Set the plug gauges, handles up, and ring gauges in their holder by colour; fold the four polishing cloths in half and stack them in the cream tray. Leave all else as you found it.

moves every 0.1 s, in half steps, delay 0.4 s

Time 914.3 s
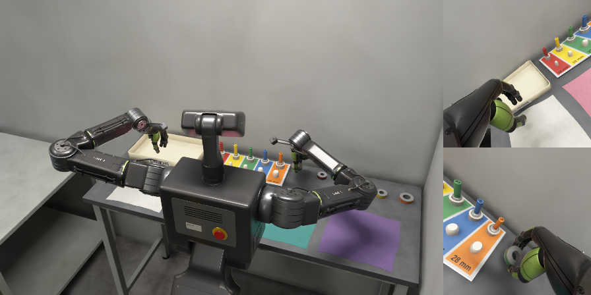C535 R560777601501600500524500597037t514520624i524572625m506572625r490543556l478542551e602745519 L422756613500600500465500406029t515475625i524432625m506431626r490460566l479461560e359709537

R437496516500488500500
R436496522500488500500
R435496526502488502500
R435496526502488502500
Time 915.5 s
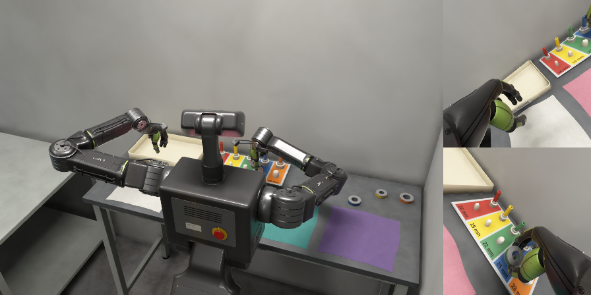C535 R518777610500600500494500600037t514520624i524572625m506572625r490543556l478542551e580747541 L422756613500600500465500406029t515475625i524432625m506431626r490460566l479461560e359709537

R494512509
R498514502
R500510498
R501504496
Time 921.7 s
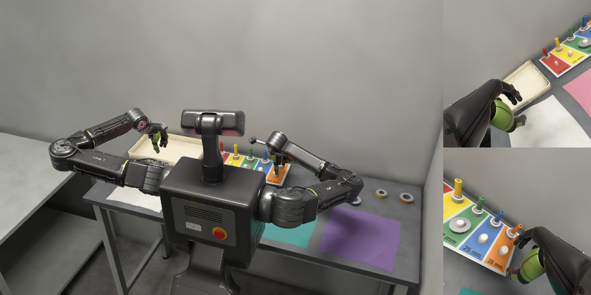C535 R547776599500600500541500591051t515514624i524580626m506580625r490540566l479539560e594746529 L422756613500600500465500406029t515475625i524432625m506431626r490460566l479461560e359709537

R582500518500518500500
R584500522500518500500
R583502524500518500500
R578506521500516500500
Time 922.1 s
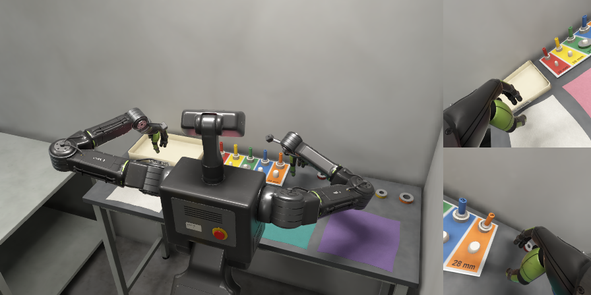C535 R568776597500600500559500581054t515512624i524582626m506581625r490540566l479539560e602745519 L422756613500600500465500406029t515475625i524432625m506431626r490460566l479461560e359709537

R566510517500512498500
R543518509502508498500
R520528503
R506530499500502500500
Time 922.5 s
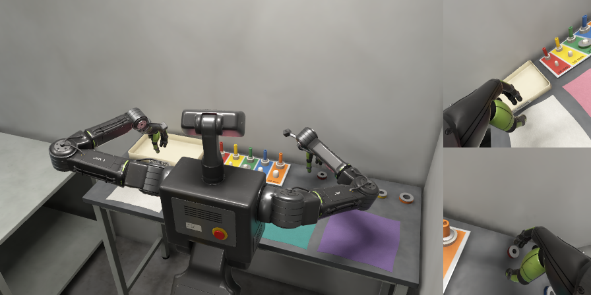C535 R583777602499600500568501573055t515512624i524582626m506582625r490540566l479539560e603744517 L422756613500600500465500406029t515475625i524432625m506431626r490460566l479461560e359709537

R503522496
R500514498
R500508498
hold
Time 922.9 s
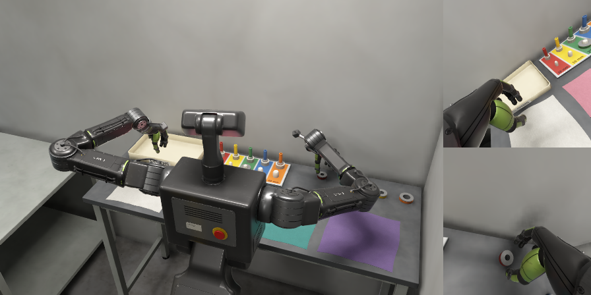C535 R591783604500600500572500570055t515512624i524582626m506582625r490540566l479539560e604745516 L422756613500600500465500406029t515475625i524432625m506431626r490460566l479461560e359709537

hold
hold
R500500498
R500504498
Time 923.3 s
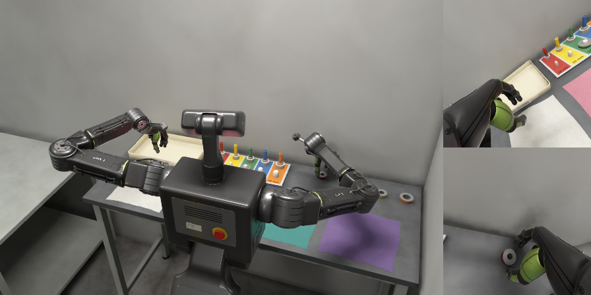C535 R591785604500600500572500570055t515512624i524582626m506582625r490540566l479539560e604746516 L422756613500600500465500406029t515475625i524432625m506431626r490460566l479461560e359709537

R500508498
R500510498
R500510500
R500510500
R500508500
R500510498
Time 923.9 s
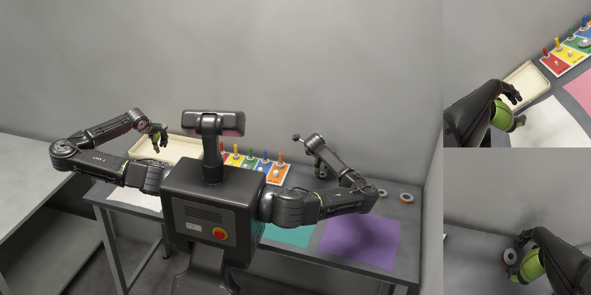C535 R591786604500600500572500570055t515512624i524582626m506582625r490540566l479539560e603746516 L422756613500600500465500406029t515475625i524432625m506431626r490460566l479461560e359709537

R500510498
R502510498
R502508500
R500508500
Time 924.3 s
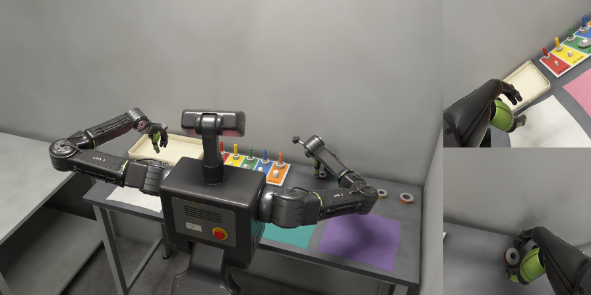C535 R591789605500600500572500570055t515512624i524582626m506582625r490540566l479539560e603747516 L422756613500600500465500406029t515475625i524432625m506431626r490460566l479461560e359709537

R500504498
R500502498
hold
hold
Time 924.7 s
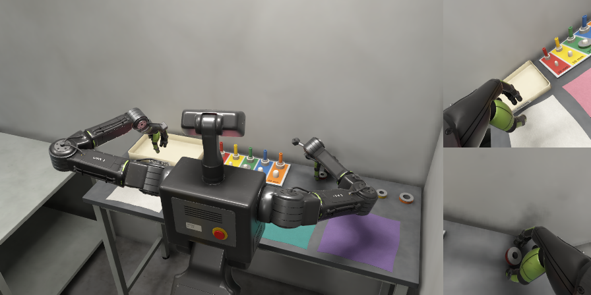C535 R591792605500600500572500569055t515512624i524582626m506582625r490540566l479539560e603748516 L422756613500600500465500406029t515475625i524432625m506431626r490460566l479461560e359709537

Rt500506500i500495500m500495500
hold
R501500496500498500500m500495500
Rt500504500i500495500m500495500
R501500496500500500500t500504500i500494500m500495500
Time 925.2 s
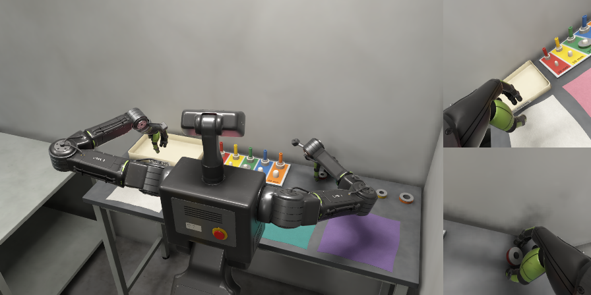C535 R591792605500600500572500569054t515512624i524582626m506582625r490540566l479539560e603749516 L422756613500600500465500406029t515475625i524432625m506431626r490460566l479461560e359709537

Ri500494500m500495500
Rt500504500i499493500m500495500
Rt500504500i499493500m500495500
Rt500505500i500493499m500501500
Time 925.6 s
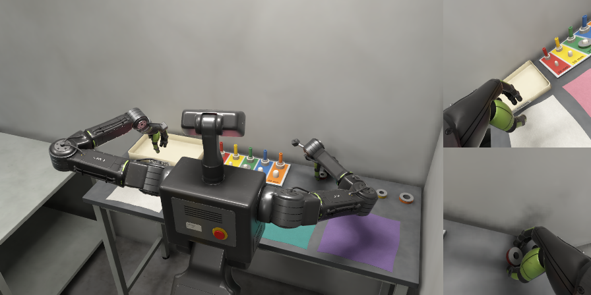C535 R591792605500600500571499570043t515518624i524578626m506574625r490540566l479539560e603749516 L422756613500600500465500406029t515475625i524432625m506431626r490460566l479461560e359709537

Rt500500499i500492499m500501500
Ri500493500
Rt500507499i499496499m500496499r500500499
Rt501517497i499493498m500492498r500500497l500500498
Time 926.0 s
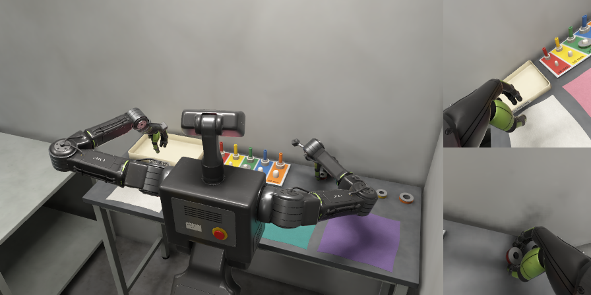C535 R591792605500600501572499570035t515521625i524573626m506570625r490540566l479539560e603749516 L422756613500600500465500406029t515475625i524432625m506431626r490460566l479461560e359709537

Rt502524494i498490496m499489496l501500497
Ri498489497r500500497
R500500498r500500497l501501497
Ri499488497r500500497
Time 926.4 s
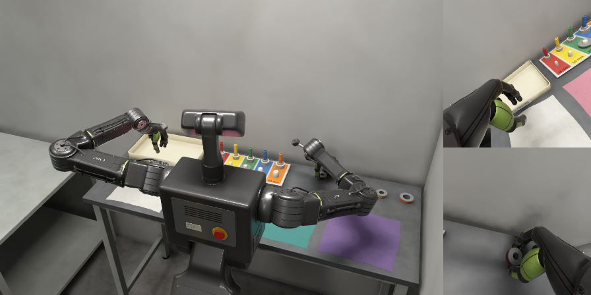C535 R591792605500600501572499570034t515520624i524569626m506570625r490540566l479539560e603749516 L422756613500600500465500406029t515475625i524432625m506431626r490460566l479461560e359709537

Rt503521495r500500497l500500498
Rr500500497l500500498
R500498498
R500488498r500501497l500501498
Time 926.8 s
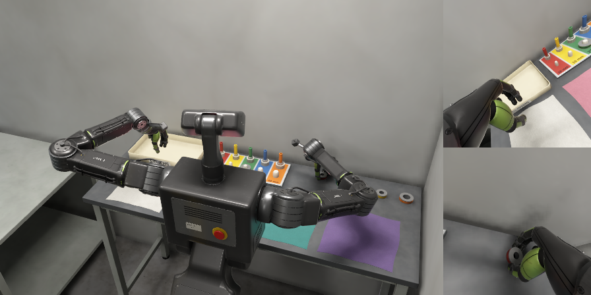C535 R591792605500600500572500570031t515523624i524569625m505569625r490540562l479540556e603749516 L422756613500600500465500406029t515475625i524432625m506431626r490460566l479461560e359709537

R500474498
R502458498
R498450498t501521494r499501499l500501499
R489448494500496500500e501488504
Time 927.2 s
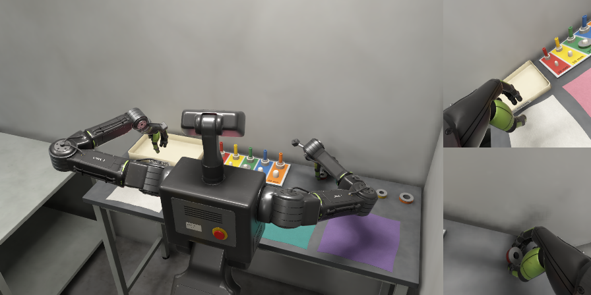C535 R591792605500600500572500570031t515523624i524569625m505569625r491540559l479540553e603749516 L422756613500600500465500406029t515475625i524432625m506431626r490460566l479461560e359709537

R473452489500488500500
R452470484500480500500r500502499
R435484477500474500500
R428492472500472502500
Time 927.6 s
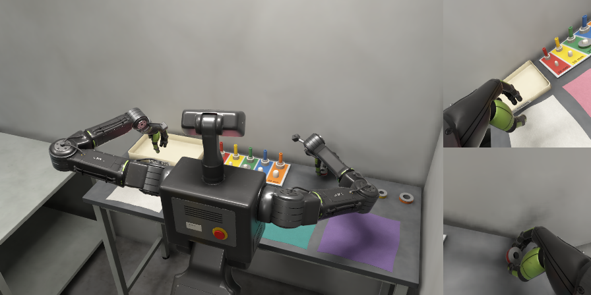C535 R591785605500600500572500570030t516523624i525569625m505569625r490541557l479541552e603746516 L422756613500600500465500406029t515475625i524432625m506431626r490460566l479461560e359709537

R426494471500470502500
R423494473500470500500
R423494477500470500500
R423496487500472502500
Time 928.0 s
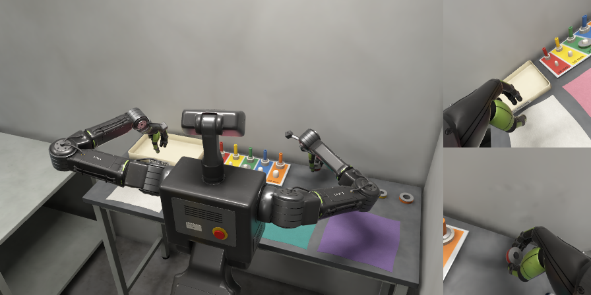C535 R579778601500600500559499581030t515523624i525569625m505569625r490543556l478541551e604745516 L422756613500600500465500406029t515475625i524432625m506431626r490460566l479461560e359709537

R423496499500476502500
R423496513500480500500
R421496523500484500500
R422496528500484502500
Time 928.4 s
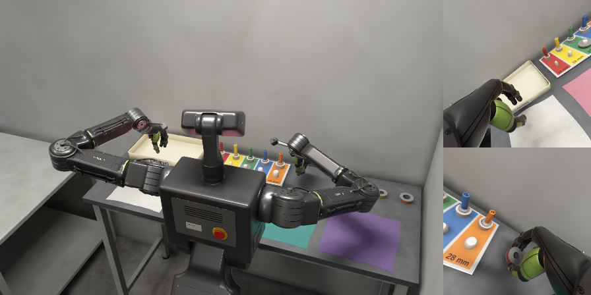C535 R565778596501600500542499591030t515523624i525569625m505569625r490543556l478541551e604745516 L422756613500600500465500406029t515475625i524432625m506431626r490460566l479461560e359709537

R423498526500484502500e453510551
R423498526500484500500
R423496526502484500500
R424494528502486500500
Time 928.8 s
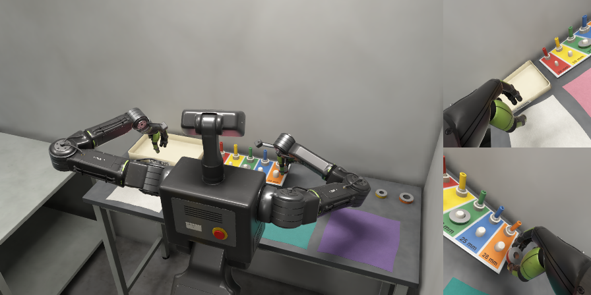C535 R547777599500600500527500596030t515523624i525569625m505569625r490543556l478541551e597746525 L422756613500600500465500406029t515475625i524432625m506431626r490460566l479461560e359709537

R424498528500484500500
R422498528500484500500
R423496526502484500500e441500537
R423496526502484500500
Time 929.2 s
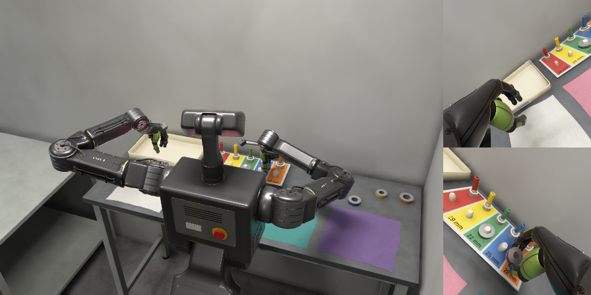C535 R530777605500600500515500599030t515523624i525569625m505569625r490543556l478541551e587747536 L422756613500600500465500406029t515475625i524432625m506431626r490460566l479461560e359709537

R423498526502484502500
R422496528502484502500
R424496528502486500500
R424496528502486500500
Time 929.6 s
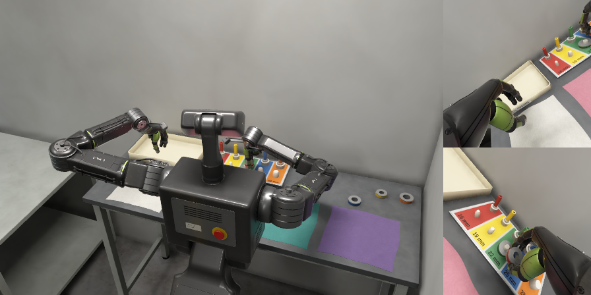C535 R513777612501600499503501600030t515523624i525569625m505569625r490543556l478541551e575746545 L422756613500600500465500406029t515475625i524432625m506431626r490460566l479461560e359709537

R428498529502486500500e437470526
R439498534500490500500e443452523
R453498539t500521495i497488497m501490497e444450519
R470504532502498502500e457462513
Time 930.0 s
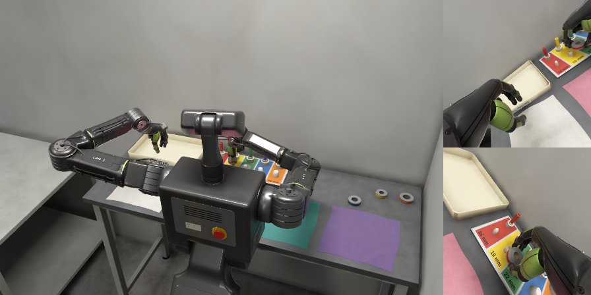C535 R496778618500600499492501600030t515523624i525569625m505569625r490543556l478541551e561744552 L422756613500600500465500406029t515475625i524432625m506431626r490460566l479461560e359709537

R484510522e470478507
R496512510e485488504
R500512500e491496503
R502508498e496498501
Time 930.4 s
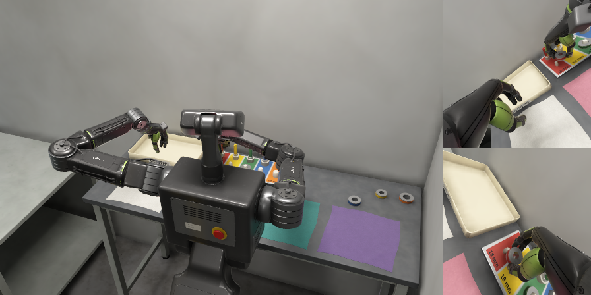C535 R482778626501600499484501599030t515523624i524569625m506569625r490543556l478541551e548735557 L422756613500600500465500406029t515475625i524432625m506431626r490460566l479461560e359709538

hold
hold
R503498496
R503498496
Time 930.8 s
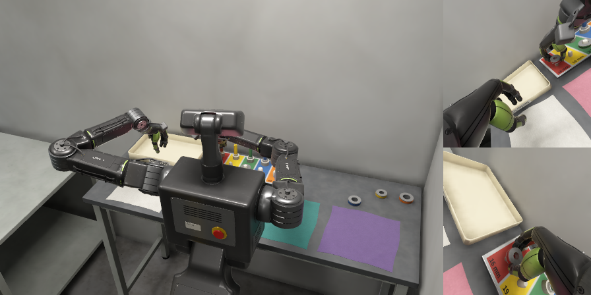C535 R479781630500600499484501599031t514523624i524569625m506569625r490543556l478541551e545732558 L422756613500600500465500406029t515475625i524432625m506431626r490460566l479461560e359709538

hold
R500498498t503522494
R500502498
R500506498
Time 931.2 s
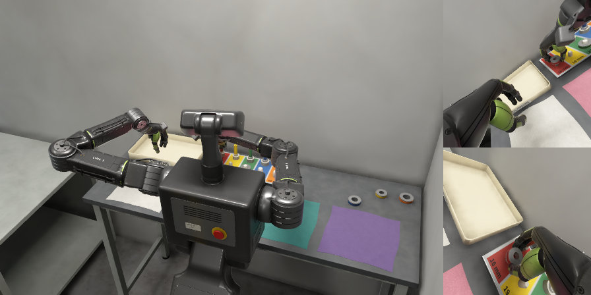C535 R479782630500600500484500599031t514523624i524569625m506569625r490543556l478541551e545732558 L422756613500600500465500406029t515475625i524432625m506431626r490460566l479461560e359709537

R500506498
R500506498
R500506498
R501506496
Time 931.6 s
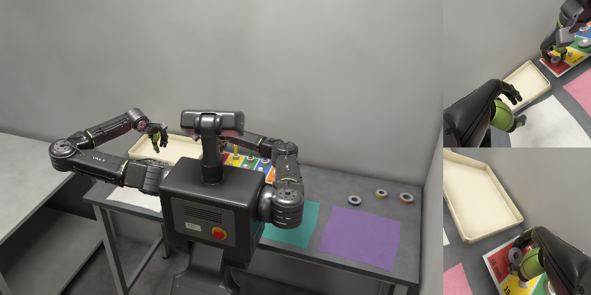C535 R479783630500600500484500599031t515523624i524569625m506569625r490543556l478541551e545732558 L422756613500600500465500406029t515475625i524432625m506431626r490460566l479461560e359709538

R501506496
R503506496
R502506498
R502506498
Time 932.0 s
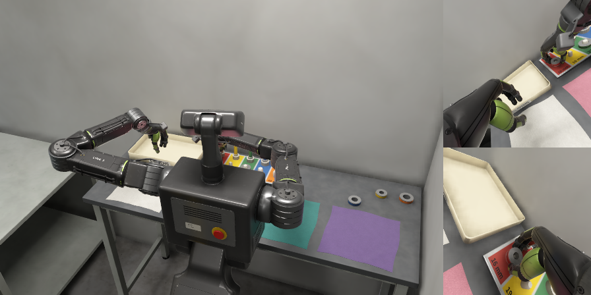C535 R479785630500600500484500599031t515523624i524569625m506568625r490543556l478541551e544733558 L422756613500600500465500406029t515475625i524432625m506431626r490460566l479461560e359709538

R501506496
R501506496
R500506498
R500506498
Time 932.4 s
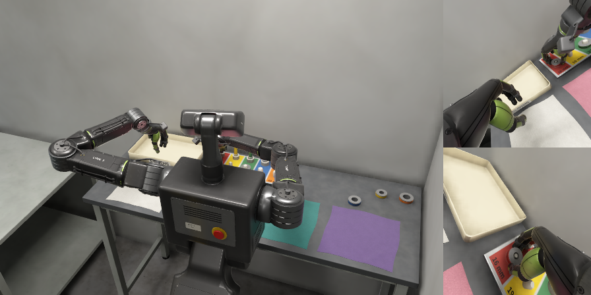C535 R479787630500600500484500599031t515523624i524569625m506568625r490543556l478541551e544734558 L422756613500600500465500406029t515475625i524432625m506431626r490460566l479461560e359709538

R503506496
R503506496
R500496498
hold
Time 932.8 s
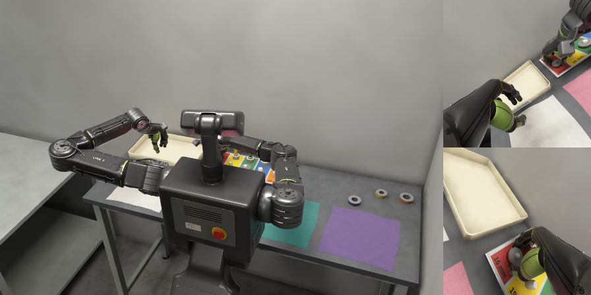C535 R479789630500600500484500599031t515523624i524569625m506568625r490543556l478541551e544736558 L422756613500600500465500406029t515475625i524432625m506431626r490460566l479461560e359709538

hold
hold
hold
R503498496
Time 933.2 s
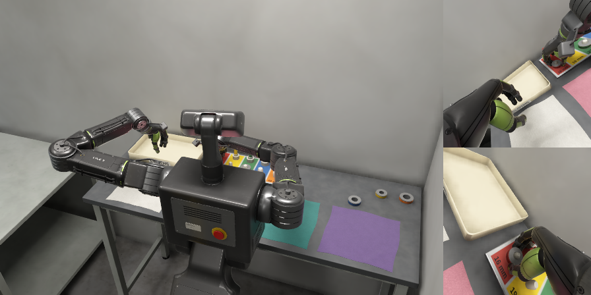C535 R479789630500600499484501599031t515523624i524569625m506569625r490543556l478541551e543736558 L422756613500600500465500406029t515475625i524432625m506431626r490460566l479461560e359709538

Rt502516496i499491498m500493497
Rt500506499i499497499m500497499
Rt500499500i500501500m500501500
Rt500497500i500503500m500503500
Rt500495500i500505500m500505500
Ri500505500m500506500r500498504l500499502
Rt500498500i500503500m500504500l500498505
Rr500498507l500499504
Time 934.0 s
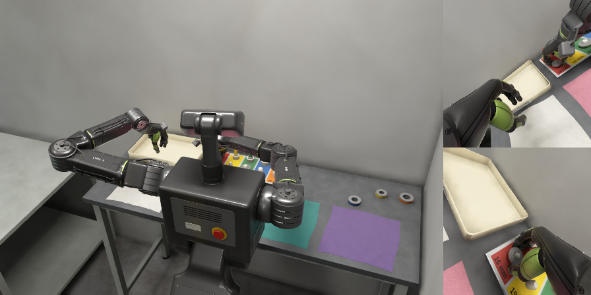C535 R479789630500600500484500599034t515521624i524571625m506570625r490543556l478541551e544736558 L422756613500600500465500406029t515475625i524432625m506431626r490460566l479461560e359709538

Rr500500504
Rr500500504l500500502
hold
Rr500500502
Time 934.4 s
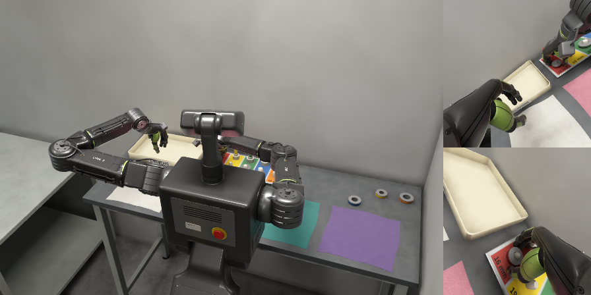C535 R479789630500600500484500599043t515517624i524575625m506576625r490541559l478540553e544736558 L422756613500600500465500406029t515475625i524432625m506431626r490460566l479461560e359709538

Rr500500502l501500502
R500496498
R500486498r500499501
R501474496l500499501
R503462496
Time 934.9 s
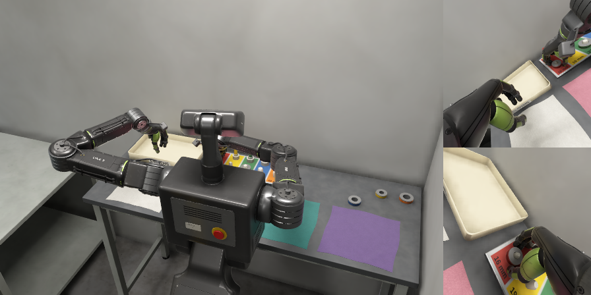C535 R479789630500600500484500599043t515517624i524575625m506576625r490541565l478540557e544736558 L422756613500600500465500406029t515475625i524432625m506431626r490460566l479461560e359709538

R505454495
R515454484500504500500
R529460472500508500500
R546472457500514500500
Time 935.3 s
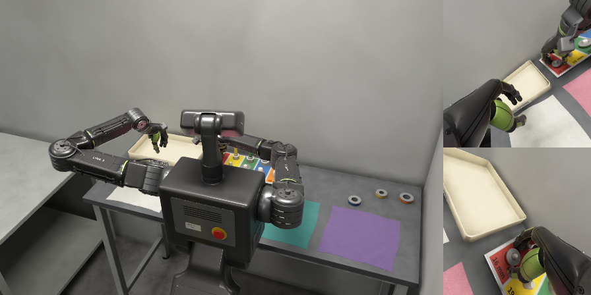C535 R479785630500600500484500599043t515517624i524576625m506576625r490540566l479539559e544733558 L422756613500600500465500406029t515475625i524432625m506431626r490460566l479461560e359709538

R560486445500516500500
R570492445500516498500
R573494449500516498500e569504477
R576496456498514500500e565506474
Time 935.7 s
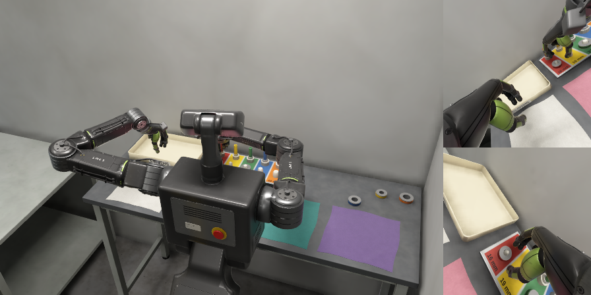C535 R483777626500600500488500599043t515517624i524576625m506576625r490540566l479539559e549729558 L422756613500600500465500406029t515475625i524432625m506431626r490460566l479461560e359709538

R580500461498512500500
R583500463498512500500
R584500461498512500500
R583498463500510500500
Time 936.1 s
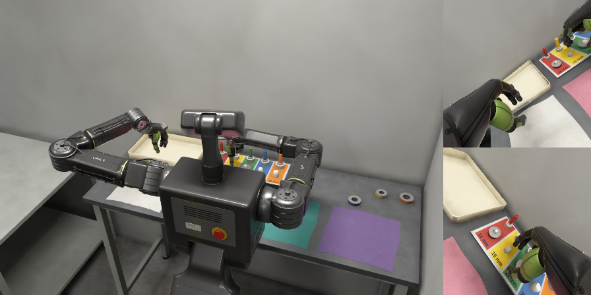C535 R501776614500600501502499600043t515517624i524576625m506576625r490540566l479539559e569729552 L422756613500600500465500406029t515475625i524432625m506431626r490460566l479461560e359709537

R583498463500510500500t500494500i500506500m500506500
R583498463498512500500t500490500i500511500m500511500
R583498465498512500500
R583498465500512500500
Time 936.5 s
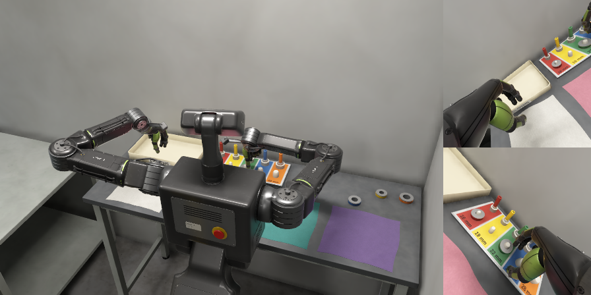C535 R516776607500600501509499600043t515517624i524576625m506576625r490540566l479539559e580728546 L422756613500600500465500406029t515475625i524432625m506431626r490460566l479461560e359709537

R581498463500510500500
R581498463498510500500
R583498463498512500500
R583500465500512500500
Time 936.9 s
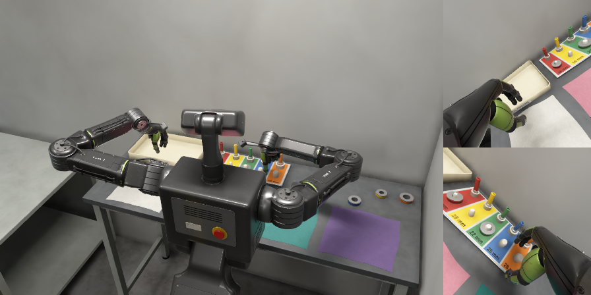C535 R535776600500600501518499598062t515509624i524586625m506586625r490540566l479539559e594728535 L422756613500600500465500406029t515475625i524432625m506431626r490460566l479461560e359709537

R581500465500512500500
R583498463500512500500
R583498463500510500500
R583498463500510500500
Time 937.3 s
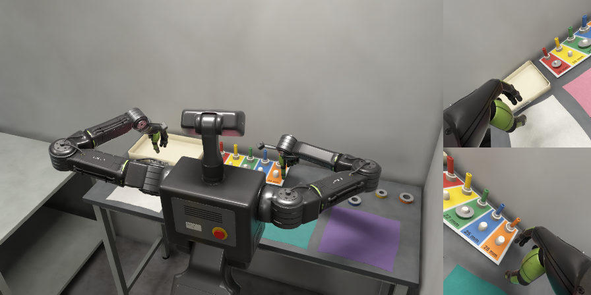C535 R552776592500600500526500596064t515508624i524586625m506587625r490540566l479539559e605727521 L422756613500600500465500406029t515475625i524432625m506431626r490460566l479461560e359709537

R583498463500512498500
R583498463500512498500
R581498465500512500500
R583498465500512500500
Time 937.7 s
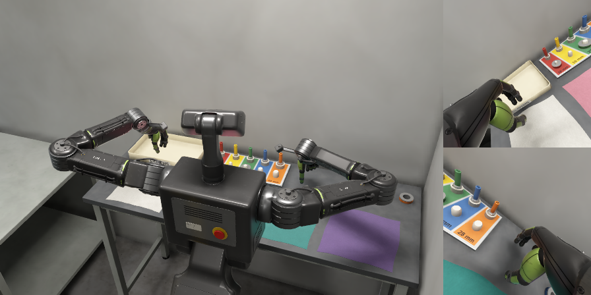C535 R570776585500600500534500594064t515508624i524586625m506587625r490540566l479539559e612727505 L422756613500600500465500406029t515475625i524432625m506431626r490460566l479461560e359709537

R583498465500510500500
R583498463500510500500
R579502465500512500500
R568512467500510500500
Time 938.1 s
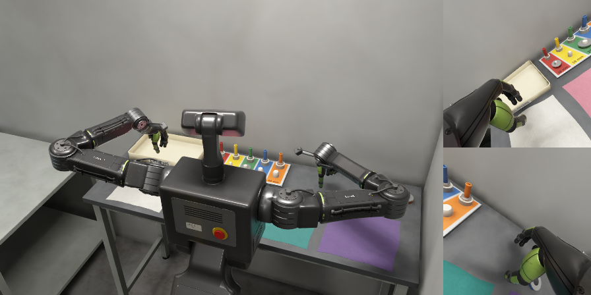C535 R590776576500600501544499590064t515508624i524586625m506587625r490540566l479539559e616726486 L422756613500600500465500406029t515475625i524432625m506431626r490460566l479461560e359709537

R558522471
R542528477500502498500
R528530480
R518526487
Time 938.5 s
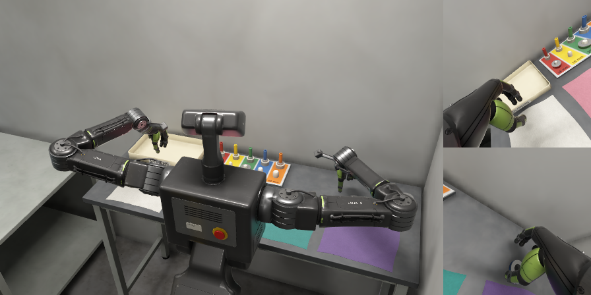C535 R606776570500600500550500587064t515508624i524586625m506587625r490540566l479539559e616725476 L423756613500600500465500406029t515475625i524432625m506431626r490460566l479461560e359709537

R512518490
R507510495
hold
R500500500
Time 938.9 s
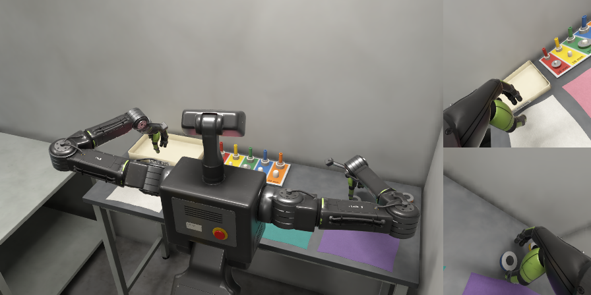C535 R614783565500600501551499586064t515508624i524586625m506587625r490540566l479539559e616726469 L423756613500600500465500406029t515475625i524432625m506431626r490460566l479461560e359709537

R500500500
hold
hold
hold
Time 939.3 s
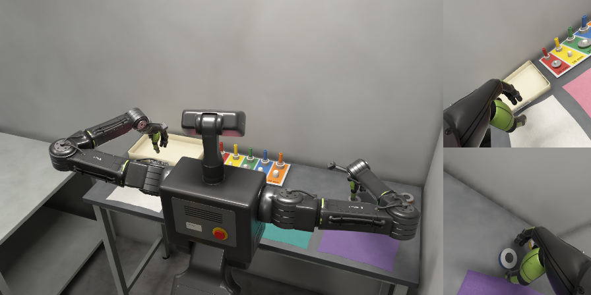C535 R615785564500600501551499586064t515508624i524586625m506587625r490540566l479539559e615726468 L423756613500600500465500406029t515475625i524432625m506431626r490460566l479461560e359709537

hold
R498498500
R498498502
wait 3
R500500498
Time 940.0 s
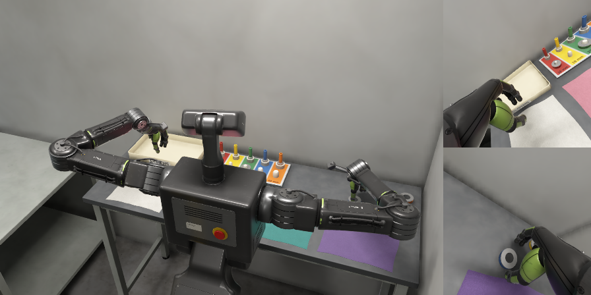C535 R615785564500600501551499586064t515508624i524586625m506587625r490540566l479539559e615726468 L423756613500600500465500406029t515475625i524432625m506431626r490460566l479461560e359709537

R500504498
R498508500
R498510500
R500510500498500502500
R500510500
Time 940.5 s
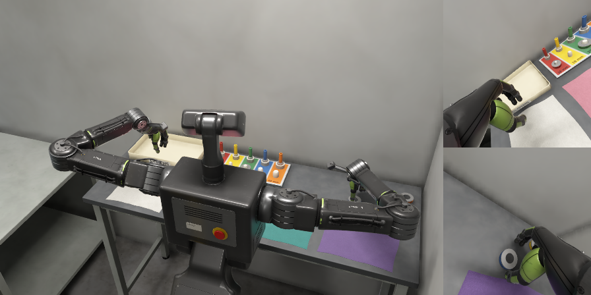C535 R615785564501600501551499586064t515508624i524586625m506587625r490540566l479539559e615726468 L423756613500600500465500406029t515475625i524432625m506431626r490460566l479461560e359709537

R500510498
R500510498
R500510498
R500510500
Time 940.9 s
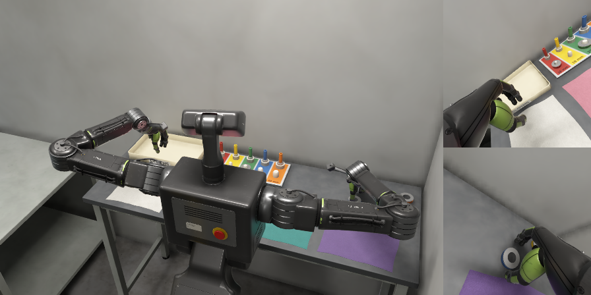C535 R615788565500600500551500586064t515508624i524586625m506587625r490540566l479539559e616727469 L423756613500600500465500406029t515475625i524432625m506431626r490460566l479461560e359709537

R500510500
R500508500
R498504500
R498502500
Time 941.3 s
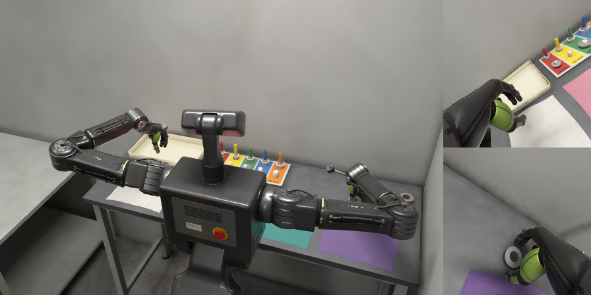C535 R615790564500600500551500586064t515508624i524586625m506587625r490540566l479539559e616727469 L423756613500600500465500406029t515475625i524432625m506431626r490460566l479461560e359709537

hold
hold
Rt500504500i500496500m500497500
Rt500506500i500495500m500495500
